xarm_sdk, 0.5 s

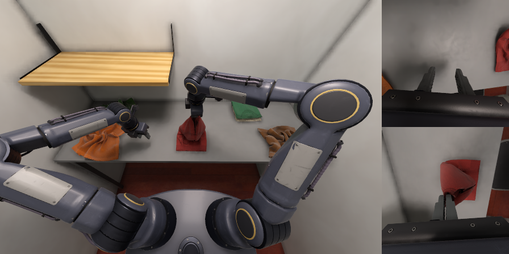R 473 -21 1021, 25 0 -97, -97 -5 -25, 3. L 435 256 888, 15 -12 -98, -18 -98 9, 41. Base. Head 0 52. Camera 48 1 1469, 61 0 -79, 0 -100 0
right.set_servo_cartesian([473.1, -21.3, 1021.3, -165.5, -0.8, -87.5])
right.set_gripper_position(19)
left.set_servo_cartesian([434.7, 256.4, 888.2, 174.7, -9.9, -9.2])
left.set_gripper_position(319)
base.move(0.0, 0.0, 0.0)
head.move(0.0, 52.0)

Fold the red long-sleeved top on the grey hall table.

right.set_servo_cartesian([474.1, -33.0, 1084.0, -159.4, -3.0, -82.8])
right.set_gripper_position(0)
left.set_servo_cartesian([434.8, 256.3, 888.2, 174.7, -10.0, -9.2])
base.move(0.0, -0.1, 0.0)
head.move(0.1, 51.9)
